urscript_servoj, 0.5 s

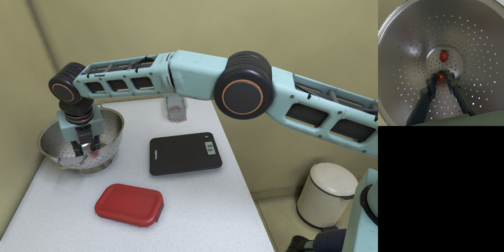R joints -23 67 -1 33 -8 64 -131, 758 262 959, 31 -2 -95, -39 -91 -10, 26. Torso joints 369. Camera 205 463 1431, 50 -62 -60, -79 -61 -4
servoj([-0.4012, 1.1692, -0.0142, 0.5798, -0.1457, 1.1122, -2.2786])
rq_move(207)
set_torso([0.369])

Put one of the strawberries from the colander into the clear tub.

servoj([-0.4042, 1.0039, -0.0072, 0.6656, -0.1521, 1.1889, -2.2761])
